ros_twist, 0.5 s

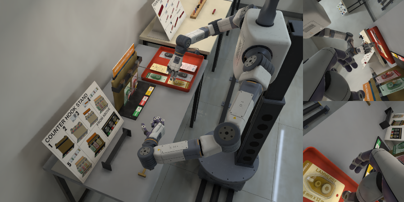R 450 -113 93, 16 -13 -98, 16 98 -10, 48, tips 15 16 125, 23 78 125, 6 79 126, -10 40 66, -22 39 59. L 507 396 217, 61 -77 -18, 78 62 0, 49, tips 15 -15 124, 24 -79 125, 6 -80 125, -10 -40 66, -22 -39 60. Base. Camera 343 1162 1182, 14 -68 -72, -98 -19 0

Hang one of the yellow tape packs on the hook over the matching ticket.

right_twist: {linear: {x: -0.022, y: -0.040, z: -0.034}, angular: {x: 0.24, y: 0.51, z: 0.05}}
right_gripper: {position: 0.048}
right_thumb: {thumb_x: 0.000, thumb_y: 0.000, thumb_z: 0.000}
right_index: {index_x: 0.000, index_y: 0.000, index_z: 0.000}
right_middle: {middle_x: 0.000, middle_y: 0.000, middle_z: 0.000}
right_ring: {ring_x: 0.000, ring_y: 0.000, ring_z: 0.000}
right_little: {little_x: 0.000, little_y: 0.000, little_z: 0.000}
left_twist: {linear: {x: 0.000, y: 0.000, z: 0.000}, angular: {x: 0.00, y: 0.00, z: 0.00}}
left_gripper: {position: 0.050}
left_thumb: {thumb_x: 0.000, thumb_y: 0.000, thumb_z: 0.000}
left_index: {index_x: 0.000, index_y: 0.000, index_z: 0.000}
left_middle: {middle_x: 0.000, middle_y: 0.000, middle_z: 0.000}
left_ring: {ring_x: 0.000, ring_y: 0.000, ring_z: 0.000}
left_little: {little_x: 0.000, little_y: 0.000, little_z: 0.000}
cmd_vel: {linear: {x: 0.000, y: 0.000}, angular: {z: 0.000}}
